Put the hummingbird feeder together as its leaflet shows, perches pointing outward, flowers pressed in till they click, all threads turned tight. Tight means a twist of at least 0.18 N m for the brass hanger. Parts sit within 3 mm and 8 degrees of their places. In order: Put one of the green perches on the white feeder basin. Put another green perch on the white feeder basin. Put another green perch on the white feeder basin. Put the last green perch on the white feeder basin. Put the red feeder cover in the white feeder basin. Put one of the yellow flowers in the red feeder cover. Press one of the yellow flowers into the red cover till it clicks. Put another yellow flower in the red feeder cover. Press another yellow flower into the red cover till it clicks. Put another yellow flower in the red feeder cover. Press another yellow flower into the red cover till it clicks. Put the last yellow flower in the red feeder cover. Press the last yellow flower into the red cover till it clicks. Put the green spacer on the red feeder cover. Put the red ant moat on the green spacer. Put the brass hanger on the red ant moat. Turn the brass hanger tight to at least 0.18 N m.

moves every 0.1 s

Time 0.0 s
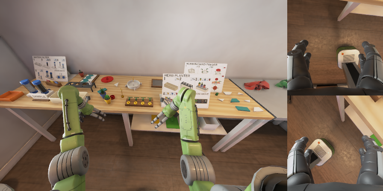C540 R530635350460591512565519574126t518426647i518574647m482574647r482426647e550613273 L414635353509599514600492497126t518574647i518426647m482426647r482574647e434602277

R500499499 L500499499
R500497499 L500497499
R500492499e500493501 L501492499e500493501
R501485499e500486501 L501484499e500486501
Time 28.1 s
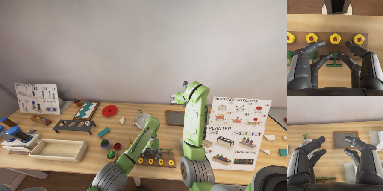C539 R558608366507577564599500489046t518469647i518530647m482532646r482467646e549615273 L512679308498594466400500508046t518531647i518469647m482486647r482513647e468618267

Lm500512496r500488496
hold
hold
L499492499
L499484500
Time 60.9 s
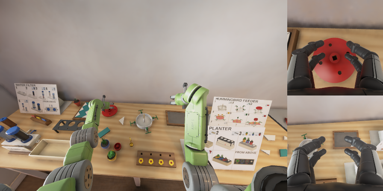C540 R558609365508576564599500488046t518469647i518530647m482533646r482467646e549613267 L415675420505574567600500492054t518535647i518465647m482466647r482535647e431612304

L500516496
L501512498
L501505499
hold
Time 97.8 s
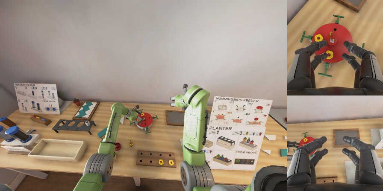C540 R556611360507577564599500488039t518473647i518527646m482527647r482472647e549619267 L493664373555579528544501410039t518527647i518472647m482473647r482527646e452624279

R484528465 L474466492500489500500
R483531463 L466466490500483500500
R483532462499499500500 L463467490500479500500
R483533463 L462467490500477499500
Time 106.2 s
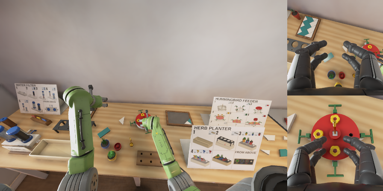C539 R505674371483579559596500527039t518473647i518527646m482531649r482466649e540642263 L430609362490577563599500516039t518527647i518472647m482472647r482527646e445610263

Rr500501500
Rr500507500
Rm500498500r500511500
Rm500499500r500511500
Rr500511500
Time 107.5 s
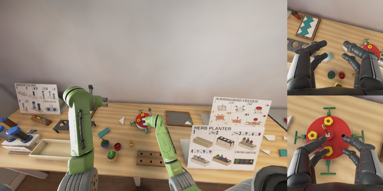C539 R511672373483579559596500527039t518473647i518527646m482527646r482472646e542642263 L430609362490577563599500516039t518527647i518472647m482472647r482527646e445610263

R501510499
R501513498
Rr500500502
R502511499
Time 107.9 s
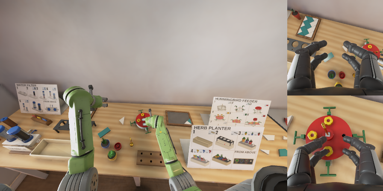C539 R511673374482578560596501527039t518473647i518527646m482527646r482473645e542642264 L430609362490577563599500516039t518527647i518472647m482472647r482527646e445610264

R502506499
R502500499r500499503
R502496499
R501492499
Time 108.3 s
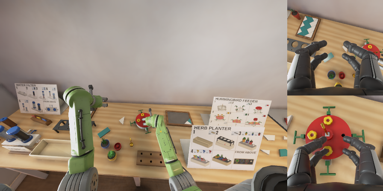C539 R511672373483579559596501527039t518473647i518527646m482527646r482472647e542641264 L430609362490577563599500516039t518527647i518472647m482472647r482527646e445610263

hold
R500496498r500501499
R500498498
Rr500500499
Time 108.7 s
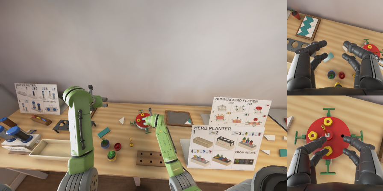C539 R511670373483579559596500527039t518473647i518527646m482527646r482473647e542641264 L430609362490577563599500516039t518527647i518472647m482472647r482527646e445610263

R500498499
R500492499
R502485497
R506479489500502500500
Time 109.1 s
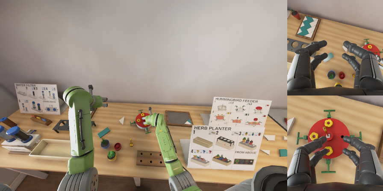C540 R511667372483579559596500527039t518473647i518527646m482527646r482472647e542641264 L430609362490577563599500516039t518527647i518472647m482472647r482527646e445610263

R510477480500505500500
R515483467500511500500
R520491457500517500500
R522497454500521499500
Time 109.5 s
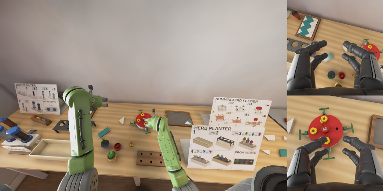C540 R518660359492578562599501512039t518473647i518527646m482527646r482472647e544641253 L430609361490577563599500516039t518527647i518472647m482472647r482527646e445610263

R523500454500522499500
R523501454500522500500
R523501454500522500500
R523500454500522499500
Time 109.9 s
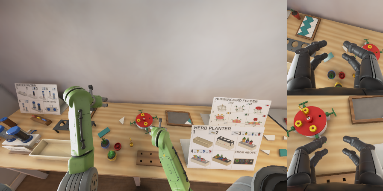C539 R527660340512578561598501480039t518473647i518527646m482527646r482472647e550641237 L430609362490577563599500516039t518527647i518472647m482472647r482527646e445610264

R523500453499522499500
R523500453499522500500
R523501454500522500500e520495482 Le500499500
R523502454500522499500
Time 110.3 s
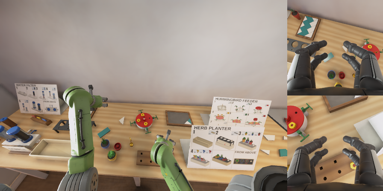C539 R537660320530578555587501450039t518473647i518527646m482527646r482472647e559639227 L430609362490577563599500516039t518527647i518472647m482472647r482527646e445610264

R523505455499521499500
R520513461499516499500
R516520469499511499500
R510520482500506500500
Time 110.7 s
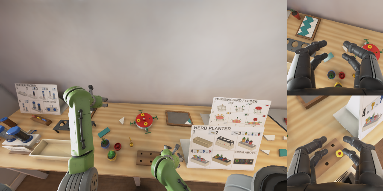C539 R545665303543578546573500431039t518473647i518527646m482527646r482472647e569636220 L430609362490577563599500516039t518527647i518472647m482472647r482527646e445610264

R504517492
R501510497
hold
hold
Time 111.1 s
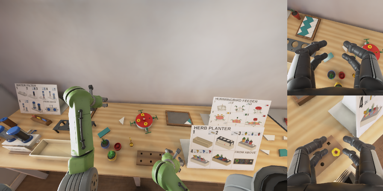C539 R547670301544578545571501430039t518473647i518527646m482527646r482472647e571636218 L430609362490577563599500516039t518527647i518472647m482472647r482527646e445610264

hold
R500505499
R500511499499500499500
R501516498
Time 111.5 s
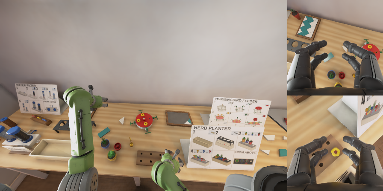C539 R547673301544578544571499430039t518473647i518527646m482527646r482472647e571636218 L430609362490577563599500516039t518527647i518472647m482472647r482527646e445610264

R501517498
R500516498
R500512498
R500507498
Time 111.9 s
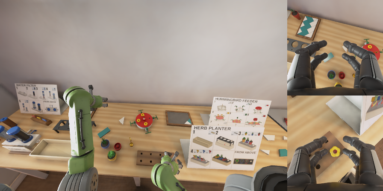C539 R547679300544578544571499430039t518473647i518527646m482527646r482472647e572637217 L430609362490577563599500516039t518527647i518472647m482472647r482527646e445610264

hold
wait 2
Rm500492501r500508501
hold
Rm500492500r500509500
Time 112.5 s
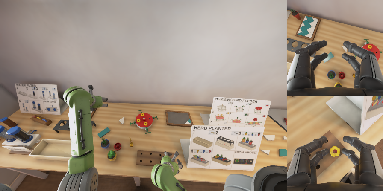C539 R547679300544578544571499430039t518473647i518527646m482523647r482477648e572637217 L430609362490577563599500516039t518527647i518472647m482472647r482527646e445610264

Rm500490499r500510499
Rm500490499r500511498
Rr500511498
hold
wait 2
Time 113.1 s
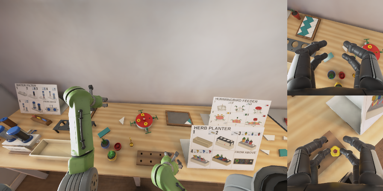C539 R547679300544578544571499430039t518473647i518527646m482520649r482480649e572637217 L430609362490577563599500516039t518527647i518472647m482472647r482527646e445610264

R500493500
R500484501
R498477505
R496474510
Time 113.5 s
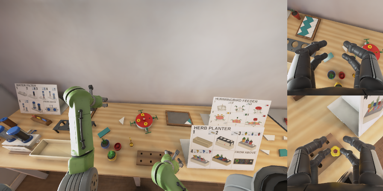C539 R546673301544578544571499430039t518473647i518527646m482521649r482480649e570637218 L430609362490577563599500516039t518527647i518472647m482472647r482527646e445610264

R494468516500501500500
R492462522
R489463530
R486468537500501500500
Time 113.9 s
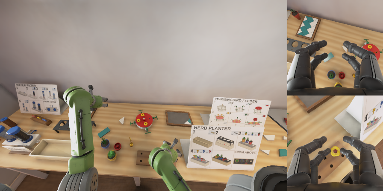C539 R543659311544578544571499430039t518473647i518527646m482521649r482480649e560637227 L430609362490577563599500516039t518527647i518472647m482472647r482527646e445610264

R484477543500503500500
R483486546501503499500
R481493548501503500500
R481497549501504500500
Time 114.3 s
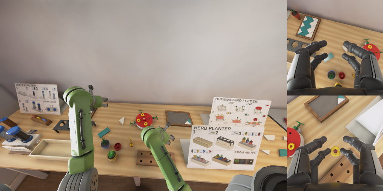C539 R536652331547578541567499426039t518473647i518527646m482521649r482480649e545636247 L430609362490577563599500516039t518527647i518472647m482472647r482527646e445610263

R481499549501504500500
R481499548501503501500
R482500549501503501500
R482500549501503501500
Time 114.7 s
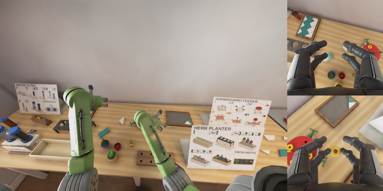C539 R529652353549578538562498422039t518473647i518527646m482521649r482480649e533633268 L430609362490577563599500516039t518527647i518472647m482472647r482527646e445610263

R481501549501503501500
R481504548501503501500
R482512546502502501500
R483520543502501501500
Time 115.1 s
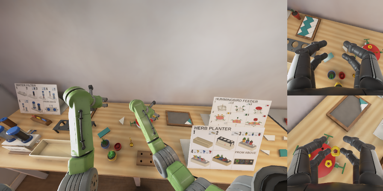C540 R522654374552578535558498418039t518473647i518527646m482521649r482480649e524625287 L430609361490577563599500516039t518527647i518472647m482472647r482527646e445610263

R486528533
R490534523
R495530511
R498522503
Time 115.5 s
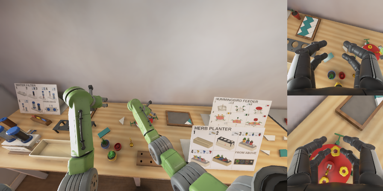C540 R518666386552578534557498418039t518473647i518527646m482521649r482481649e521622295 L430610361490577563599500516039t518527647i518472647m482472647r482527646e446610262

R500512499
hold
hold
hold
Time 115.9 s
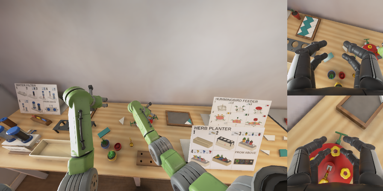C540 R517669386551578536558499418039t518473647i518527646m482521649r482481649e521623295 L430609361490577563599500516039t518527647i518472647m482472647r482527646e445610263

hold
R500501500
R499503500
R500504499
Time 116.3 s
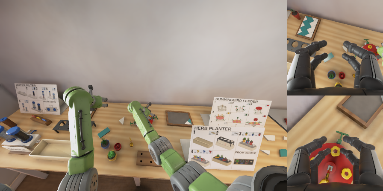C540 R517670386551578536558500418039t518473647i518527646m482521649r482481649e520623295 L430609361490577563599500516039t518527647i518472647m482472647r482527646e445610263

R501504498
R501505498
R501505499
R501504499
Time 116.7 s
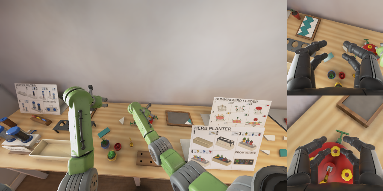C540 R517673386551578536558499418039t518473647i518527646m482521649r482481649e520623295 L430609361490577563599500516039t518527647i518472647m482472647r482527646e445610263

R501504499
R500504499
R500503499
R501502499
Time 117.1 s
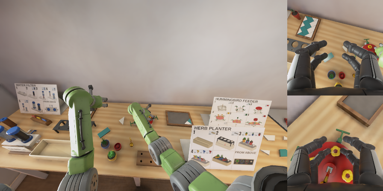C540 R517674386551578536558499418039t518473647i518527646m482521649r482481649e520623295 L430609361490577563599500516039t518527647i518472647m482472647r482527646e445610263

hold
hold
hold
Rm500510500r500490500
Rr500491500
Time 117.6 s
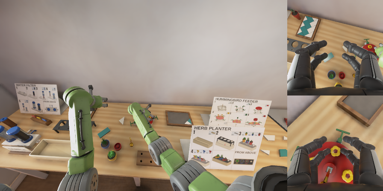C540 R517674387551578536558499418039t518473647i518527646m482523649r482478648e520623295 L430609361490577563599500516039t518527647i518472647m482472647r482527646e445610263

Rm500510500r500491499
Rm500512500r500489500
Rm500510500r500489500
Rm500507501r500498501
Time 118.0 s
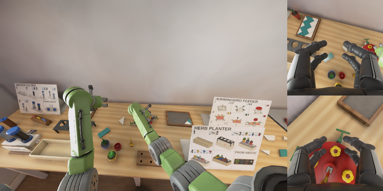C540 R517674386551578536558499418039t518473647i518527646m482534648r482466648e520623295 L430609361490577563599500516039t518527647i518472647m482472647r482527646e445610263

Rm500500502r500504501
Rm500493502r500507500
Rr500511500
Rm500491501r500507500
